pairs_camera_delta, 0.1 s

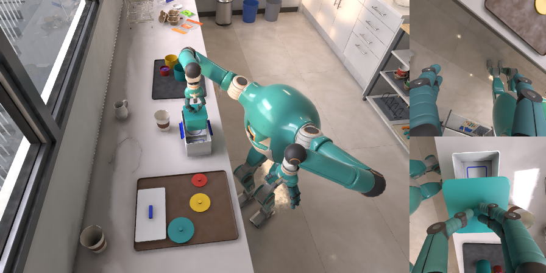R -51 -139 1411, 1 67 74, -99 13 -10, 6, tips 0 -16 144, 12 7 146, -12 6 146. L 300 214 1092, 0 66 75, -60 -60 53, 126, tips 0 75 145, 12 -74 147, -12 -74 147. Base. Camera 2025, 0 -66 -75

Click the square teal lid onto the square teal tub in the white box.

R: position x=+0 y=-1 z=-1 rotation rx=-0.1 ry=+0.1 rz=+0.0 grip=-6 thumb thumb_x=+0 thumb_y=+16 thumb_z=-7 index index_x=+0 index_y=-13 index_z=-6 middle middle_x=+0 middle_y=-12 middle_z=-5 | L: position x=+0 y=+0 z=+0 | base forward=+0 left=+0 turn_left=+0.0
